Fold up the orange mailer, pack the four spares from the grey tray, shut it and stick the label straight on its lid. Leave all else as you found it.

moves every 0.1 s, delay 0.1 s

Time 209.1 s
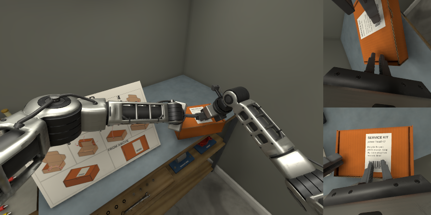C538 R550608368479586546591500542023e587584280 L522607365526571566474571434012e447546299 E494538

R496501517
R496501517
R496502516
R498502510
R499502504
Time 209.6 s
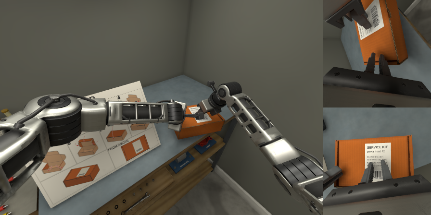C538 R548608377479586546591500542022e582581287 L522607365526571566474571434012e447546299 E494538

hold
hold
R509494488500499500511 L500486497
R518487475501498501533 L499470492499500500513
R523486468501498501500 L498463483
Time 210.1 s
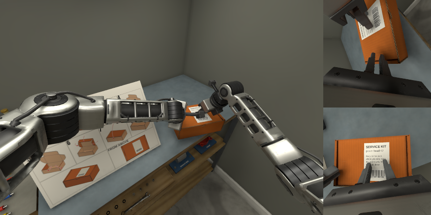C538 R550606374479586546590500543048e583581285 L522603364526571566474570434013e446544298 E494538

R524493465501497501522 L497468475500500500529
R524497464501497501500 L495471472
R524499464501497500511 L495472471500500500522
R520508469501496500500 L496472470e488480499
R516519476501496501500 L496474472e489479498
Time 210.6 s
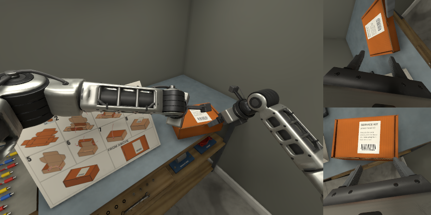C538 R563604355475585547588500547088e599583269 L520586350526571566474570434070e437534299 E494538

R509531487 L497485483
R500537499
R493524512 L501499501
R488508519
R487500522
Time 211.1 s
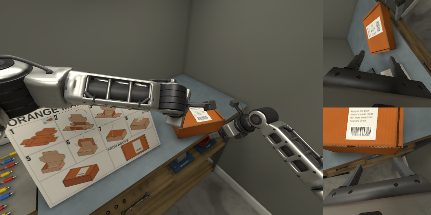C538 R564617354473584546587500550088e601587260 L519579344526571565474570434070e434528299 E494538

R487500521
R487500521
R488500521
R488500521
R487499520
